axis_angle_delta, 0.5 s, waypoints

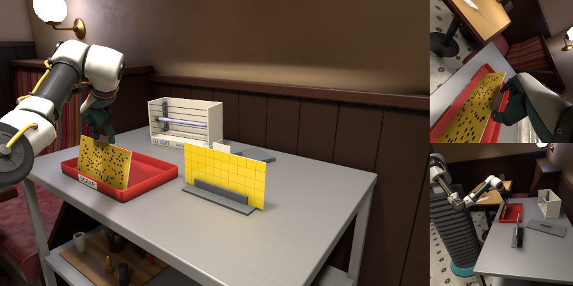R 497 -290 126, 24 -10 -97, 45 89 1, 30, tips 15 15 124, 15 76 126, 6 44 68, -10 41 61, -22 40 56. Base. Camera -201 -737 367, 93 19 -32, 20 -98 -2

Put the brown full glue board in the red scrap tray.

position: 6.3 -3.1 -5.8; rotation: -0.94 -0.27 -0.20 0.1; gripper: 1.5; thumb: 0.2 0.5 0.0; index: 0.1 -0.5 -0.1; middle: 0.0 0.0 0.0; ring: 0.0 0.0 -0.1; little: 0.0 0.0 -0.1
base: 0.0 0.0 0.0
